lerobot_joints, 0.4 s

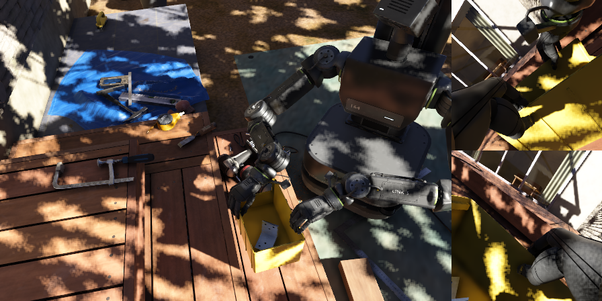R joints 53 31 -48 93 8 -76 70, 678 -192 261, 41 3 -91, 84 -40 37, 0, tips 14 36 103, 18 47 105, 4 42 105, -11 39 101, -23 41 92. L joints 77 27 -84 95 32 -42 55, 619 -37 270, 36 -24 -90, -74 50 -44, 0, tips 11 -35 102, 17 -43 104, 2 -46 103, -10 -48 103, -24 -53 92. Torso joints 138. Camera 1117 130 1135, -53 -43 -73, -58 81 -6
{"right_j1.pos": 53.2, "right_j2.pos": 30.8, "right_j3.pos": -48.0, "right_j4.pos": 93.0, "right_j5.pos": 7.9, "right_j6.pos": -75.8, "right_j7.pos": 69.8, "right_grip.pos": 0, "right_thumb_x.pos": 14.0, "right_thumb_y.pos": 36.1, "right_thumb_z.pos": 103.0, "right_index_x.pos": 17.9, "right_index_y.pos": 46.6, "right_index_z.pos": 105.4, "right_middle_x.pos": 3.5, "right_middle_y.pos": 42.3, "right_middle_z.pos": 105.0, "right_ring_x.pos": -10.6, "right_ring_y.pos": 39.1, "right_ring_z.pos": 101.2, "right_little_x.pos": -23.1, "right_little_y.pos": 41.2, "right_little_z.pos": 91.8, "left_j1.pos": 77.3, "left_j2.pos": 27.0, "left_j3.pos": -84.4, "left_j4.pos": 95.1, "left_j5.pos": 32.0, "left_j6.pos": -42.4, "left_j7.pos": 54.6, "left_grip.pos": 0, "left_thumb_x.pos": 10.9, "left_thumb_y.pos": -35.1, "left_thumb_z.pos": 101.6, "left_index_x.pos": 17.5, "left_index_y.pos": -43.4, "left_index_z.pos": 103.8, "left_middle_x.pos": 2.4, "left_middle_y.pos": -46.1, "left_middle_z.pos": 103.4, "left_ring_x.pos": -10.3, "left_ring_y.pos": -47.8, "left_ring_z.pos": 102.8, "left_little_x.pos": -23.6, "left_little_y.pos": -53.4, "left_little_z.pos": 92.1, "t1.pos": 137.5}

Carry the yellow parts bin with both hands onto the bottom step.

{"right_j1.pos": 48.1, "right_j2.pos": 24.9, "right_j3.pos": -53.7, "right_j4.pos": 91.1, "right_j5.pos": -2.5, "right_j6.pos": -77.4, "right_j7.pos": 79.3, "right_grip.pos": 0, "right_thumb_x.pos": 13.4, "right_thumb_y.pos": 68.2, "right_thumb_z.pos": 82.0, "right_index_x.pos": 15.5, "right_index_y.pos": 22.4, "right_index_z.pos": 91.4, "right_middle_x.pos": 4.6, "right_middle_y.pos": 30.6, "right_middle_z.pos": 97.3, "right_ring_x.pos": -8.9, "right_ring_y.pos": 32.4, "right_ring_z.pos": 97.5, "right_little_x.pos": -23.3, "right_little_y.pos": 41.4, "right_little_z.pos": 91.8, "left_j1.pos": 69.8, "left_j2.pos": 35.2, "left_j3.pos": -85.8, "left_j4.pos": 96.8, "left_j5.pos": 27.4, "left_j6.pos": -32.2, "left_j7.pos": 52.7, "left_grip.pos": 0, "left_thumb_x.pos": 21.9, "left_thumb_y.pos": -66.1, "left_thumb_z.pos": 80.6, "left_index_x.pos": 16.2, "left_index_y.pos": -25.3, "left_index_z.pos": 93.6, "left_middle_x.pos": 4.3, "left_middle_y.pos": -38.1, "left_middle_z.pos": 98.4, "left_ring_x.pos": -9.7, "left_ring_y.pos": -41.3, "left_ring_z.pos": 99.9, "left_little_x.pos": -24.5, "left_little_y.pos": -48.7, "left_little_z.pos": 91.1, "t1.pos": 137.9}
